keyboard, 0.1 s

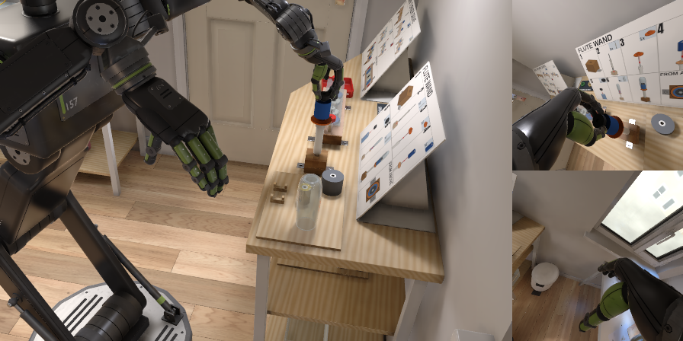R -90 420 580, 0 100 0, 91 0 -42, 96, tips 15 -12 123, 21 106 124, 4 106 125, -13 107 122, -28 104 102. L 194 588 1151, 0 100 0, -87 0 -50, 21, tips 14 -29 124, 24 -64 125, 6 -67 125, -10 -42 57, -22 -41 52. Base. Camera 1623, 2 59 81, 100 -3 0

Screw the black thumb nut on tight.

L> x15 ring -1 -1 -1
